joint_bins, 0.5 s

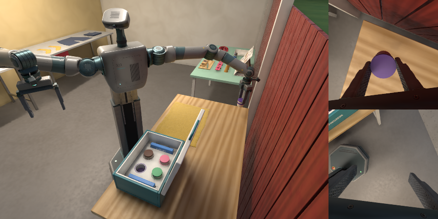R joints 29 108 -7 129 -64 96 -145, 329 -480 457, 0 0 -100, 0 -100 0, 128. L joints 75 86 -104 53 -73 67 -147, 362 879 131, 0 0 -100, 93 -36 -1, 58. Torso joints 821. Base. Camera 1242 -291 974, -73 36 -58, 45 89 -1

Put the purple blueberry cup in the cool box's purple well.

128 128 128 128 128 128 128 255 145 151 146 199 89 147 185 96 128 128 128 128
